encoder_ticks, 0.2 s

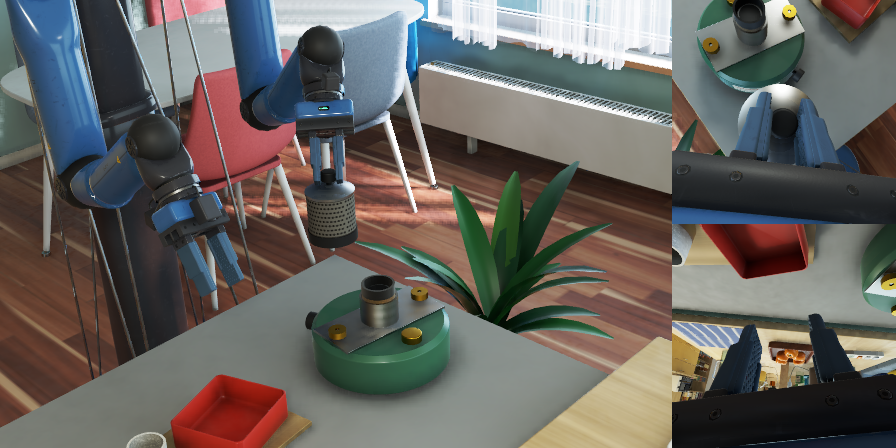R joints 7 3 122 0 -87 -19, 549 -272 216, 61 -7 -79, -14 97 -20, 46. L joints -17 -1 132 17 -95 158, 461 33 243, 45 -44 -78, -71 -71 -1, 25. Torso joints 757. Base. Camera 1571 -999 912, -65 61 -45, 71 70 -7
2127,2077,3442,2049,1058,1830,46,1859,2034,3552,2244,964,3851,25,757,0,0,2048

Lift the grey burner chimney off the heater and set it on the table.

2127,2077,3441,2048,1060,1831,46,1872,1945,3568,2251,1029,3820,0,757,0,0,2048
